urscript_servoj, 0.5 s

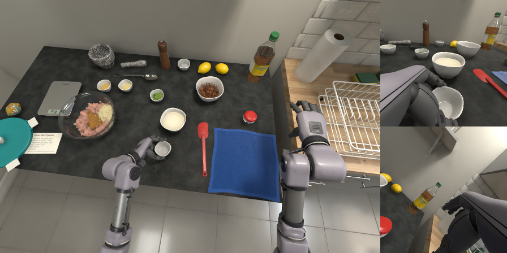R joints 0 14 126 0 -57 6, 530 -339 215, 53 -15 -84, 85 5 53, 96, tips 15 -12 123, 26 105 124, 5 106 125, -16 106 122, -40 102 103. L joints -17 -1 121 27 -60 19, 411 158 34, 11 -63 -77, -98 -17 0, 65, tips 15 -10 124, 25 -94 128, 5 -87 125, -12 -43 55, -28 -40 51. Torso joints 528. Base. Head 7 66. Camera 219 7 758, 40 5 -91, 12 -99 0
servoj([0.0027, 0.2493, 2.1998, -0.0010, -1.0021, 0.1004]) # right
rq_move(0) # right
set_thumb([0.015, -0.012, 0.123]) # right
set_index([0.026, 0.105, 0.124]) # right
set_middle([0.005, 0.106, 0.125]) # right
set_ring([-0.016, 0.106, 0.122]) # right
set_little([-0.040, 0.102, 0.103]) # right
servoj([-0.2898, -0.0196, 2.1194, 0.4689, -1.0480, 0.3353]) # left
rq_move(83) # left
set_thumb([0.015, -0.010, 0.124]) # left
set_index([0.025, -0.094, 0.128]) # left
set_middle([0.005, -0.087, 0.125]) # left
set_ring([-0.012, -0.043, 0.055]) # left
set_little([-0.028, -0.040, 0.051]) # left
set_torso([0.528])
set_base([0.000, 0.000, 0.0000])
set_head([0.1206, 1.1511])

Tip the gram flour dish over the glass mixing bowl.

servoj([-0.2888, -0.0202, 2.1199, 0.4671, -1.0511, 0.3366]) # left
rq_move(66) # left
set_thumb([0.015, -0.005, 0.124]) # left
set_index([0.025, -0.095, 0.128]) # left
set_middle([0.005, -0.092, 0.125]) # left
